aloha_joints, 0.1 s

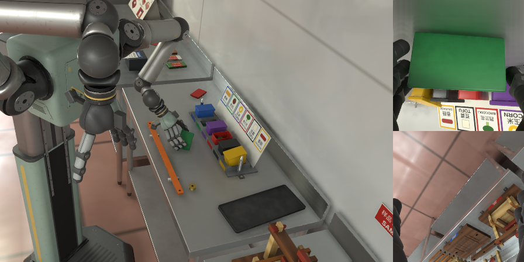R joints -15 147 35 101 -84 55 40, 455 -309 549, 0 0 -100, 0 100 0, 126, tips 0 -75 145, 23 74 147, 0 74 147, -23 74 147. L joints 44 84 -148 125 71 -35 -20, 236 464 37, 64 22 -74, -32 95 1, 104, tips 0 61 145, 23 -59 147, 0 -60 147, -23 -59 147. Torso joints 818. Base. Camera 900 -799 1101, -35 73 -58, 86 50 11
[0.775, 1.468, -2.581, 2.174, 1.235, -0.614, -0.354, 0.82, 0.000, 0.061, 0.145, 0.023, -0.059, 0.147, 0.000, -0.060, 0.147, -0.023, -0.059, 0.147, -0.255, 2.565, 0.614, 1.759, -1.469, 0.953, 0.700, 1.00, 0.000, -0.075, 0.145, 0.023, 0.074, 0.147, 0.000, 0.074, 0.147, -0.023, 0.074, 0.147, 0.818, 0.000, 0.000, 0.000]

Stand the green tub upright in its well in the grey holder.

[0.775, 1.463, -2.581, 2.173, 1.244, -0.619, -0.356, 0.83, 0.000, 0.062, 0.145, 0.023, -0.060, 0.147, 0.000, -0.060, 0.147, -0.023, -0.059, 0.147, -0.256, 2.566, 0.614, 1.758, -1.468, 0.953, 0.699, 1.00, 0.000, -0.075, 0.145, 0.023, 0.074, 0.147, 0.000, 0.074, 0.147, -0.023, 0.074, 0.147, 0.818, 0.000, 0.000, 0.000]
